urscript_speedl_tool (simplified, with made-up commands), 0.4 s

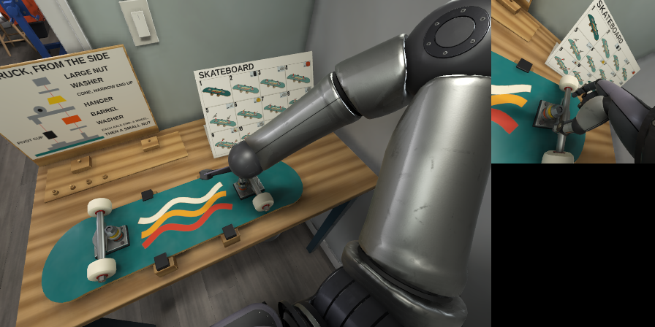R -7 490 351, 0 100 0, 3 0 100, 41, tips 12 3 105, 13 77 106, 5 37 62, -8 34 55. Base. Head -25 52. Camera 637, 0 79 62, 100 0 0

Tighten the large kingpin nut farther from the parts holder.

speedl(in_tool([-0.053, -0.051, -0.013, 0.00, 0.00, 0.99]), a=5)
rq_move(103)
set_thumb([0.000, 0.000, 0.000])
set_index([0.000, 0.000, 0.000])
set_middle([0.000, 0.000, 0.000])
set_ring([0.000, 0.000, 0.000])
set_base([0.000, 0.000, 0.000])
set_head([0.00, 0.00])
